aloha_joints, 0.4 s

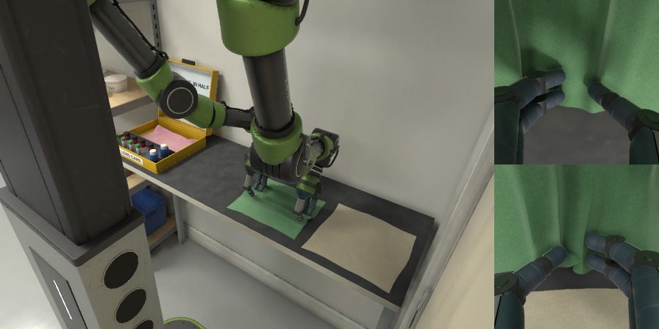R joints -7 16 59 4 -114 7, 469 -169 18, 1 0 -100, 100 0 1, 19, tips 0 -19 145, 12 18 147, -12 17 146. L joints -23 25 44 15 -106 23, 476 23 18, 1 0 -100, -100 0 -1, 22, tips 0 20 145, 12 -19 147, -12 -19 146. Torso joints 779. Base. Camera -290 -486 718, 68 49 -54, 59 -81 2
[-0.405, 0.444, 0.771, 0.261, -1.850, 0.396, 0.17, 0.000, 0.020, 0.145, 0.012, -0.019, 0.147, -0.012, -0.019, 0.146, -0.115, 0.274, 1.031, 0.078, -1.984, 0.117, 0.15, 0.000, -0.019, 0.145, 0.012, 0.018, 0.147, -0.012, 0.017, 0.146, 0.779, 0.000, 0.000, 0.000]

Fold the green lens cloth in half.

[-0.403, 0.466, 0.718, 0.262, -1.830, 0.386, 0.18, 0.000, 0.020, 0.145, 0.012, -0.020, 0.147, -0.012, -0.019, 0.147, -0.114, 0.290, 0.994, 0.079, -1.971, 0.116, 0.15, 0.000, -0.019, 0.145, 0.012, 0.018, 0.146, -0.012, 0.018, 0.146, 0.778, 0.000, 0.000, 0.000]
